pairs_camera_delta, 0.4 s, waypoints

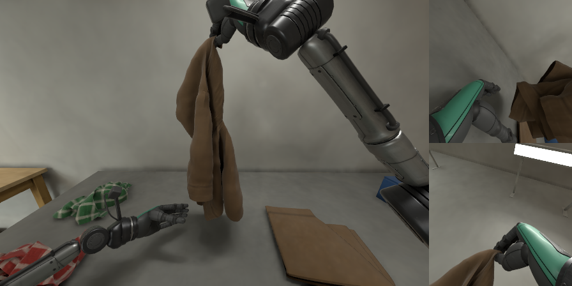R 3 -263 354, -41 -3 91, -10 -99 -8, 0, tips 15 36 124, 22 50 125, 5 49 126, -12 47 122, -28 88 110. L -101 227 463, 99 2 11, 11 -12 -99, 96, tips 15 12 123, 21 -105 124, 4 -106 125, -12 -106 122, -28 -104 102. Base. Head 0 8. Camera 490, 0 -95 -31

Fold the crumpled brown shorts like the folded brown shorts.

R: position x=+0 y=+0 z=+0 rotation rx=+0.0 ry=+0.0 rz=+0.1 thumb thumb_x=+5 thumb_y=+38 thumb_z=-20 index index_x=-4 index_y=-23 index_z=-11 middle middle_x=+0 middle_y=-12 middle_z=-7 ring ring_x=+0 ring_y=+1 ring_z=+0 little little_x=+0 little_y=+1 little_z=+0 | L: position x=+49 y=+3 z=+7 rotation rx=+0.1 ry=+0.0 rz=+0.0 grip=-13 thumb thumb_x=+0 thumb_y=-9 thumb_z=+1 index index_x=+0 index_y=+8 index_z=+1 middle middle_x=+0 middle_y=+7 middle_z=+0 ring ring_x=+0 ring_y=+8 ring_z=+0 little little_x=+1 little_y=+4 little_z=+2 | base forward=+0 left=+0 turn_left=+0.0 | head pan=+0.0 tilt=+0.1
